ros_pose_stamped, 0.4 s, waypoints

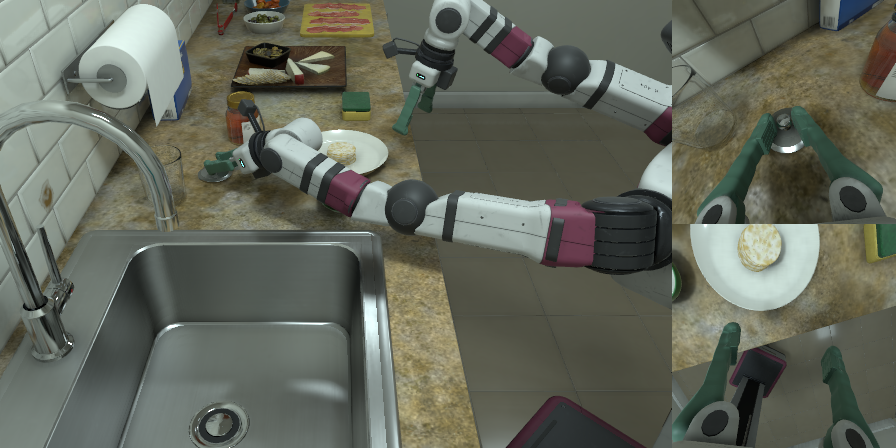R 541 88 1011, 24 6 -97, 25 -97 0, 100. L 768 398 940, 85 26 -45, 29 -96 0, 20. Camera -111 947 1522, 58 -57 -58, -70 -71 0
right_pose: {position: {x: 0.5407, y: 0.0883, z: 1.0107}, orientation: {x: -0.984, y: -0.124, z: -0.124, w: 0.016}}
right_gripper: {position: 0.1000}
left_pose: {position: {x: 0.7681, y: 0.3978, z: 0.9399}, orientation: {x: -0.842, y: -0.124, z: -0.518, w: 0.079}}
left_gripper: {position: 0.0205}

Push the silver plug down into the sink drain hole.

right_pose: {position: {x: 0.5408, y: 0.0883, z: 1.0106}, orientation: {x: -0.984, y: -0.124, z: -0.124, w: 0.016}}
left_pose: {position: {x: 0.7416, y: 0.3911, z: 0.9415}, orientation: {x: -0.893, y: -0.126, z: -0.428, w: 0.064}}
left_gripper: {position: 0.0334}
